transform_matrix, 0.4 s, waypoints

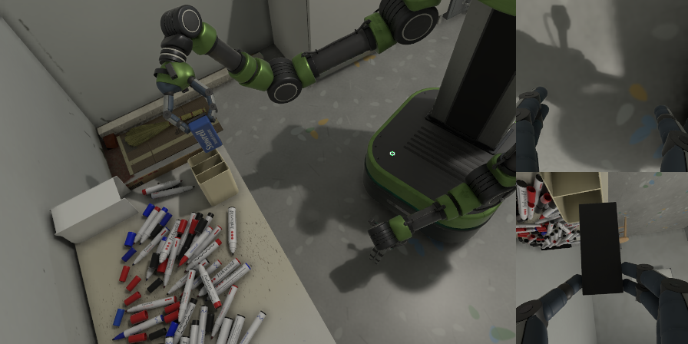R 695 -367 820, 29 85 -45, -94 35 5, 43, tips 0 -30 145, 12 30 147, -12 30 146. L 377 28 66, 0 0 -100, -100 0 0, 126, tips 0 75 145, 12 -74 147, -12 -74 147. Camera 917 184 1478, -28 -45 -85, -69 71 -15
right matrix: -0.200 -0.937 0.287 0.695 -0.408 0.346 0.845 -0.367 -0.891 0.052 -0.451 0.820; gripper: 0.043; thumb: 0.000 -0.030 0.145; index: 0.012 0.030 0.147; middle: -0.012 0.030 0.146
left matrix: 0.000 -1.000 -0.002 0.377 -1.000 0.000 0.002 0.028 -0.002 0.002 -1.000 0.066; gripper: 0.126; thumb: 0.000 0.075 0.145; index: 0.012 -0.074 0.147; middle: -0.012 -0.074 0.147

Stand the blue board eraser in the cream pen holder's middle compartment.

right matrix: -0.099 -0.959 0.264 0.728 -0.404 0.281 0.871 -0.383 -0.910 -0.021 -0.415 0.806; gripper: 0.029; thumb: 0.000 -0.019 0.143; index: 0.012 0.022 0.145; middle: -0.012 0.021 0.144
left matrix: 0.000 -1.000 -0.001 0.377 -1.000 0.000 0.001 0.028 -0.001 0.001 -1.000 0.066
